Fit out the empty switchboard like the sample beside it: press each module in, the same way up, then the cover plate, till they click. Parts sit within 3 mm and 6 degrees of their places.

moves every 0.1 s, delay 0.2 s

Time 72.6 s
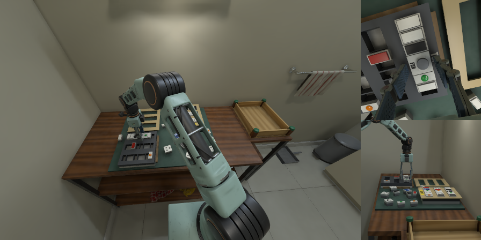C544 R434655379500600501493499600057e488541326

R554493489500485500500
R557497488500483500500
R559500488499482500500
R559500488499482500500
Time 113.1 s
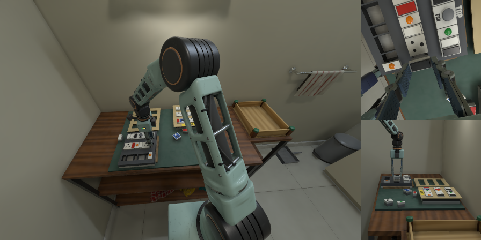C544 R454645362500600500493500600044e503521314

R501516500
R500514500e493506503
R500513500
R500514500
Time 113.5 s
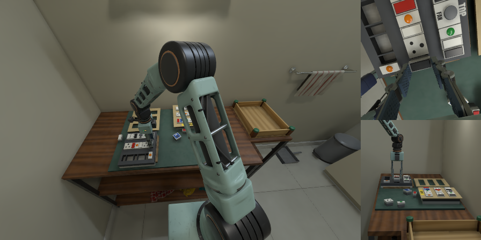C544 R454650362500600500493500600044e501523316

R500520500
R500521499
R500512499
R500502499
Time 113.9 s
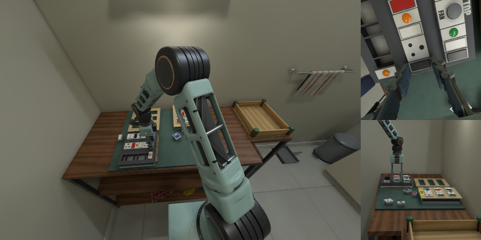C544 R454655363499600500493500600044e499525318

R500500499
hold
hold
R500500500499499500513
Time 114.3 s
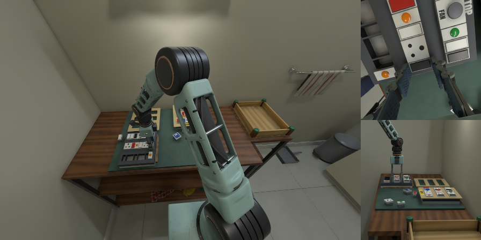C544 R454656362500600501493499600044e499525318

hold
R500500500
hold
R502495501500501500500
R506486504
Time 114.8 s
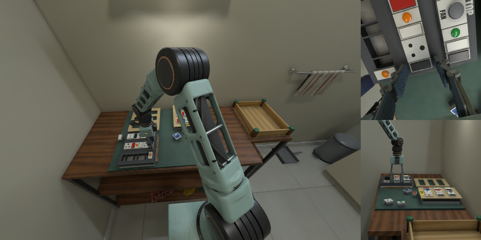C544 R454656362499600500492500600057e499525318

R515482509500508499500
R527486517500520499500
R535493522500529500500
R537498523500534500500
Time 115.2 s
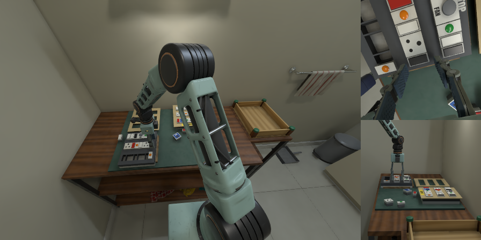C544 R457651364500600500498500600057e502523317

R537499523500537500500
R535500522500537500500
R537500523500537500500
R537501522500536499500
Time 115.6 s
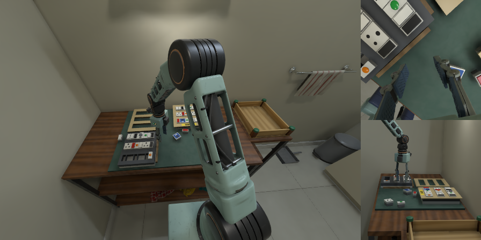C544 R473649374500600500545500589057e506522317

R537500523500537499500
R535500522501536499500
R536501522501536500500
R537502522500537500500
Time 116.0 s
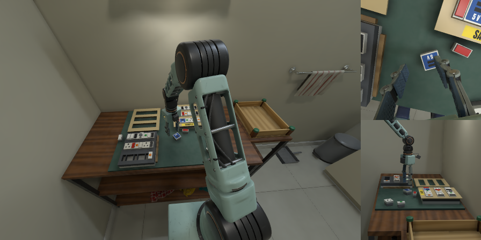C544 R489649384500600500586500551057e509523320

R533507520500530500500
R525514516500518499500
R515514509500509499500
R506507504
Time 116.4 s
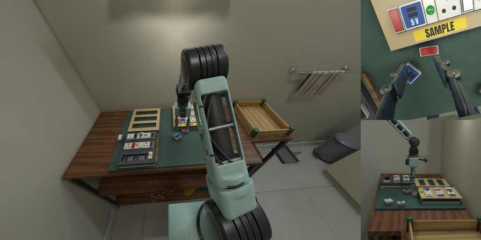C544 R504650393500600500600500502057e511526324

R501501501501500500500
hold
hold
R500506501
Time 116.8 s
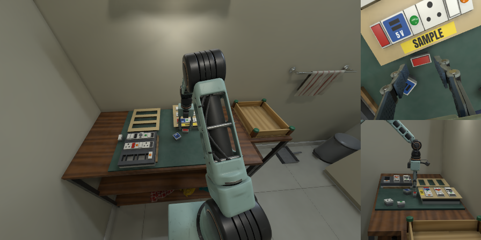C544 R508654395500600500600500494057e512529328

R501512502500499500500
R501514502
R501513501
R500509500
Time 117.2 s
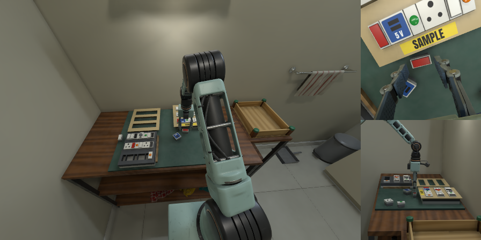C544 R508656396500600500600500495057e512531329

R500504500500500500476
hold
hold
hold
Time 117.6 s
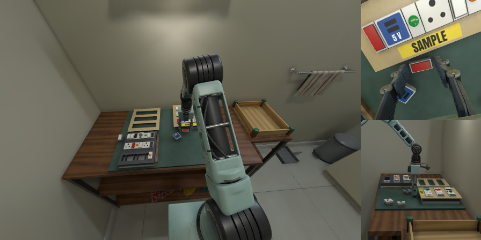C544 R508660396500600500600500495057e512533330

hold
hold
R500498500
R500485500
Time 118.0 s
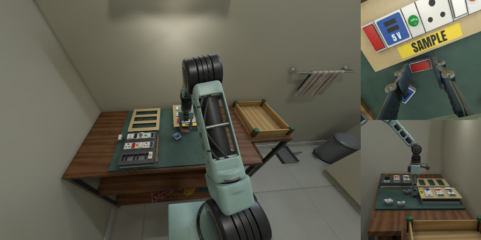C544 R508660396500600500600500495044e512533330

R497470499
R486461491500497500500
R472463483500491500500
R458476475500482500500
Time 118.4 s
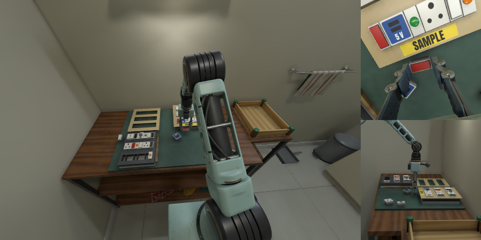C544 R508654396500600500600500495044e512529328

R451492471500474500500
R448500469499471499500
R447500469499470500500
R448500469499469501500
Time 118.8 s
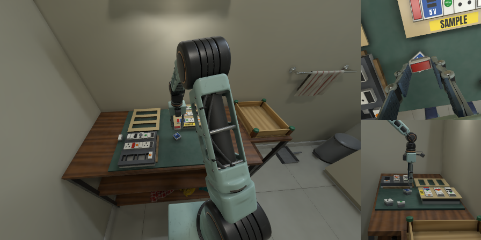C544 R492643386500600501598500520044e509521318

R448499469500469501500
R448500469500470500500
R447500468500470500500
R448500468499469501500e481503492
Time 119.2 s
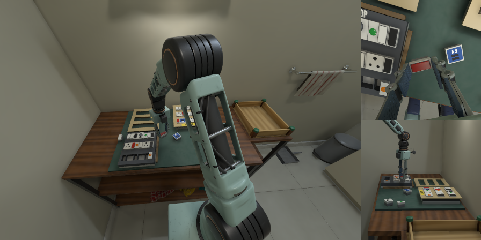C544 R469643372500600500579500562044e502519312

R448500469499469501500e481504493
R448500469500470501500
R448500469500470501500
R448500468500471500500
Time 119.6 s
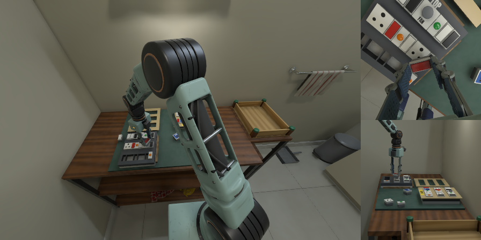C544 R446643359500600500542500591044e494521309

R450501470500474500500
R459504475500483501500
R471506482500492501500
R485504491
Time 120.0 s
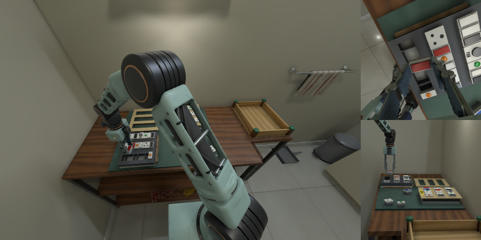C544 R424644346501600500500500600044e485525307

hold
hold
hold
R500508500
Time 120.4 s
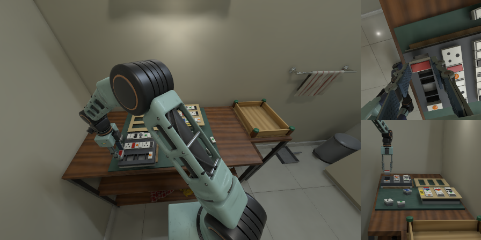C544 R416645341500600500493500600044e481528307

R500515501500499500500
R500517501
R501514500
R501513500
